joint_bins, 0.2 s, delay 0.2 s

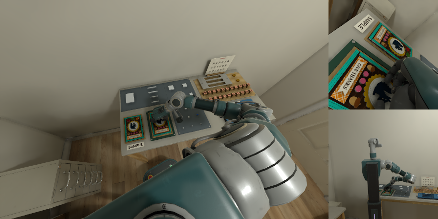R joints 11 56 -41 112 74 -50 -45, 375 -138 9, 1 2 -100, 27 96 2, 21, tips 16 21 107, 17 70 108, 6 44 68, -9 41 60, -21 40 55. Torso joints 786. Base. Head -28 60. Camera 111 -35 666, 44 -23 -87, -46 -89 0

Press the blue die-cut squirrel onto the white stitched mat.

128 134 128 131 126 123 132 79 128 128 128 128 130 128 128 128 131 128 127 129 128 128 130 128 128 128 128 128 128
